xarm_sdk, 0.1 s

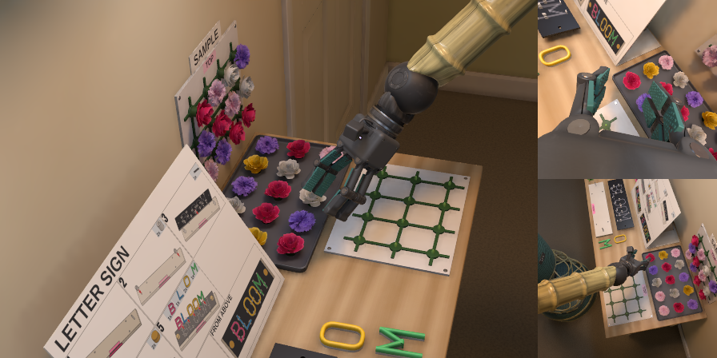R 713 53 119, 28 64 -72, 91 -41 -1, 66. Base. Camera 110 869 963, 52 -58 -62, -77 -64 -5
arm.set_servo_cartesian([712.5, 52.7, 119.0, -179.3, -44.1, 65.5])
arm.set_gripper_position(498)
base.move(0.0, 0.0, 0.0)

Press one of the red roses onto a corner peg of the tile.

arm.set_servo_cartesian([733.0, 63.0, 101.8, -179.6, -44.4, 65.5])
base.move(-0.1, 0.0, 0.0)
